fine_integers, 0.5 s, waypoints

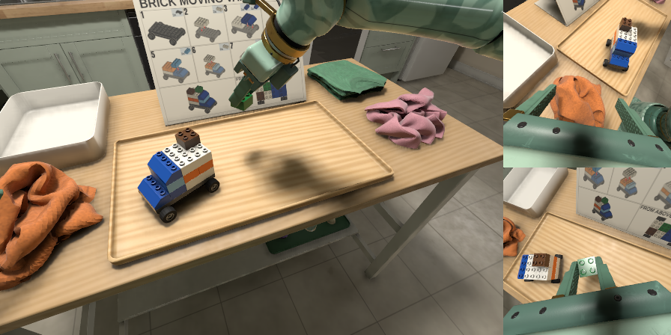R 625 -161 154, 47 35 -81, 59 -81 0, 30. L 562 232 149, 25 -56 -79, -91 -40 -1, 110. Base. Head -21 45. Camera 224 -29 380, 66 -25 -71, -35 -94 0
62465,-16133,15437,-26810,-8791,-8643,3047,56212,23221,14896,22397,-14626,7815,11000,0,0,0,-3624,7879

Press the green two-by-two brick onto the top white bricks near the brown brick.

55895,-4680,15941,-27971,-6176,-8981,1546,56208,23228,14910,22399,-14625,7825,11000,4,-3,-1,-3630,7899
